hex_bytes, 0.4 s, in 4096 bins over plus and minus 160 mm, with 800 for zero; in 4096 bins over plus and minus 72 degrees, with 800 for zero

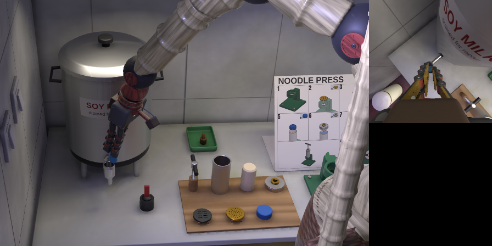R -153 990 1288, -27 95 16, 52 0 86, 10. Camera 1199, 2 57 82, 100 -4 0

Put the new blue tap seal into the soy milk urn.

8647CA8248048047F3FFF
